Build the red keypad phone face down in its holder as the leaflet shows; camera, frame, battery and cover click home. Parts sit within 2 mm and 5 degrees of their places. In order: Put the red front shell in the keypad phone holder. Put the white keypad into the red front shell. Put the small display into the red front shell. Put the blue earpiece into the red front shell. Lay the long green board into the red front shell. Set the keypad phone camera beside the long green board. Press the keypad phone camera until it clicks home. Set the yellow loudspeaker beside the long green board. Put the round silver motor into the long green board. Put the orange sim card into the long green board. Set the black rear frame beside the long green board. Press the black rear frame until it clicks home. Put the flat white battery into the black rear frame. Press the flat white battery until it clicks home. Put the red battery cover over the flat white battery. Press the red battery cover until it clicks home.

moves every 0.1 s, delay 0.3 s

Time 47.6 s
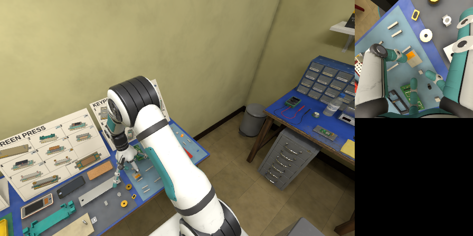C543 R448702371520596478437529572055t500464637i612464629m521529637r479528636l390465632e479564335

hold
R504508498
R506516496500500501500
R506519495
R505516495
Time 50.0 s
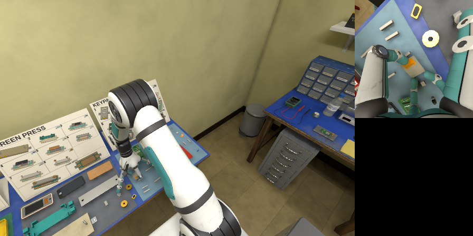C543 R450711369518596479437528573046t500468634i612464629m518525633r483524633l390465632e478568338

R501485500i495502504m500499500l502501502
R501485500i495502504r500498500l502501501
R501487500i496501503
R501489500l502500501
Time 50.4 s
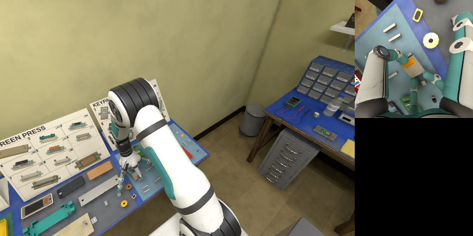C543 R451709368518596478438529573044t500468635i607465634m517524632r483524632l391465633e479566337

Rt500503498m500498500l504501503
hold
R501499500
hold
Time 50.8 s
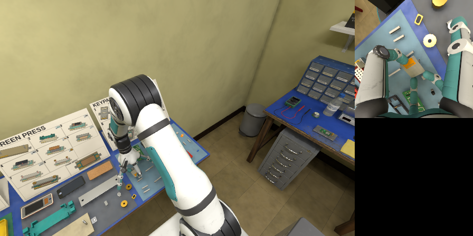C543 R451703369518596478438529573045t500468634i603467637m517524632r483524633l394466635e480563335

hold
hold
R505503497506501504500
R508507493512503509500
R508506492512503510500
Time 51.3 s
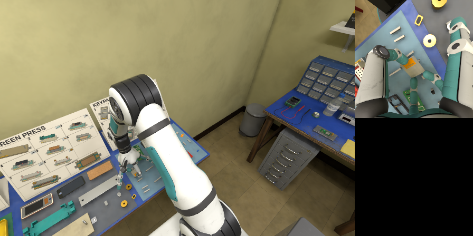C543 R451703368518596478438529573045t500468634i602467638m517524633r483524633l398467638e480562335

R506505494509503508500
R504508497505502504500
R503511499
R501509500
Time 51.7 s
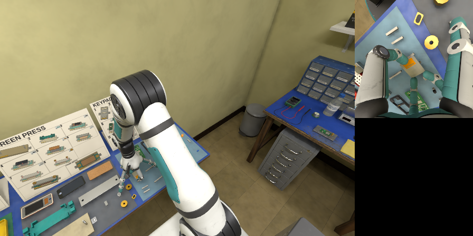C543 R452705367509599490438513577045t500468634i602467638m517524633r483524633l398467638e483558331

R501506500
R501504500
R501504500
hold
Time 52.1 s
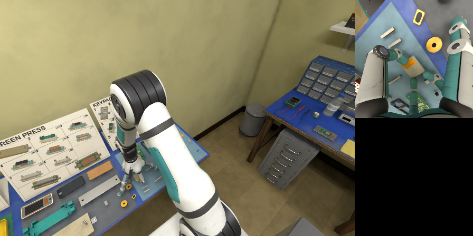C543 R453709366505600494439508579045t500468634i602467638m517524633r483524633l398467638e483558332

hold
hold
Rt500502499
R502498500t500501500m500499500r500499500
